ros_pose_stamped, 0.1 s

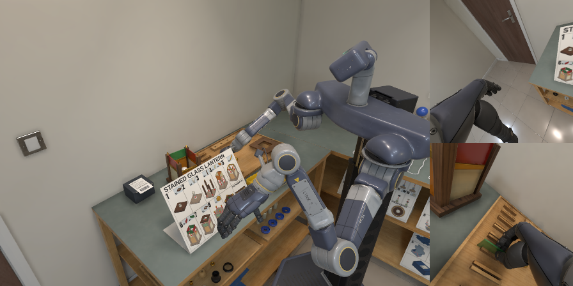R 358 -533 52, 0 0 -100, 51 -86 0, 0, tips 15 39 124, 23 53 125, 6 53 125, -10 40 62, -21 39 56. L 535 209 362, 0 0 -100, -100 0 0, 96, tips 15 12 123, 21 -106 124, 4 -106 125, -13 -107 122, -28 -104 102. Base. Camera 733 759 963, -20 -84 -49, -96 26 -4
right_pose: {position: {x: 0.3576, y: -0.5327, z: 0.0521}, orientation: {x: -0.965, y: -0.262, z: 0.000, w: 0.000}}
right_gripper: {position: 0.0000}
right_thumb: {thumb_x: 0.0151, thumb_y: 0.0394, thumb_z: 0.1241}
right_index: {index_x: 0.0233, index_y: 0.0531, index_z: 0.1251}
right_middle: {middle_x: 0.0060, middle_y: 0.0533, middle_z: 0.1250}
right_ring: {ring_x: -0.0096, ring_y: 0.0398, ring_z: 0.0625}
right_little: {little_x: -0.0206, little_y: 0.0389, little_z: 0.0561}
left_pose: {position: {x: 0.5348, y: 0.2093, z: 0.3622}, orientation: {x: 0.707, y: -0.707, z: -0.001, w: 0.001}}
left_gripper: {position: 0.0960}
left_thumb: {thumb_x: 0.0150, thumb_y: 0.0120, thumb_z: 0.1231}
left_index: {index_x: 0.0211, index_y: -0.1057, index_z: 0.1242}
left_middle: {middle_x: 0.0040, middle_y: -0.1062, middle_z: 0.1253}
left_ring: {ring_x: -0.0125, ring_y: -0.1069, ring_z: 0.1216}
left_little: {little_x: -0.0281, little_y: -0.1044, little_z: 0.1022}
base: {forward: 0.0000, left: 0.0000, turn_left: 0.000}

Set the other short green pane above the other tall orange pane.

right_pose: {position: {x: 0.3578, y: -0.5327, z: 0.0582}, orientation: {x: -0.965, y: -0.262, z: 0.000, w: 0.000}}
right_thumb: {thumb_x: 0.0163, thumb_y: 0.0493, thumb_z: 0.1205}
right_index: {index_x: 0.0221, index_y: 0.0477, index_z: 0.1230}
right_middle: {middle_x: 0.0059, middle_y: 0.0485, middle_z: 0.1229}
right_ring: {ring_x: -0.0096, ring_y: 0.0399, ring_z: 0.0603}
right_little: {little_x: -0.0202, little_y: 0.0389, little_z: 0.0538}
left_pose: {position: {x: 0.5349, y: 0.2093, z: 0.3621}, orientation: {x: 0.707, y: -0.707, z: -0.001, w: 0.000}}
base: {forward: 0.0000, left: -0.0001, turn_left: -0.001}
